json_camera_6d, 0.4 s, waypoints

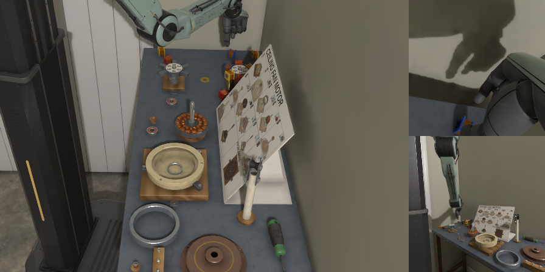R 101 -380 1853, -5 74 67, 38 -60 70, 25, tips 19 25 149, 20 87 150, 8 52 90, -13 48 79. Base. Camera 1019, 5 -75 -66
{"arm": {"position": [0.101, -0.380, 1.853], "rotation": [-0.922, -0.294, 0.252, 0.383, -0.602, 0.700], "gripper": 0.025, "thumb": [0.019, 0.025, 0.149], "index": [0.020, 0.087, 0.150], "middle": [0.008, 0.052, 0.090], "ring": [-0.013, 0.048, 0.079]}, "base": [0.000, 0.000, 0.000]}

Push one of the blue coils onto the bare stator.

{"arm": {"position": [0.114, -0.341, 1.869], "rotation": [-0.919, -0.291, 0.265, 0.391, -0.603, 0.695], "gripper": 0.023, "thumb": [0.019, 0.028, 0.149], "index": [0.020, 0.085, 0.150], "middle": [0.008, 0.052, 0.090], "ring": [-0.013, 0.048, 0.079]}, "base": [0.000, 0.000, 0.000]}
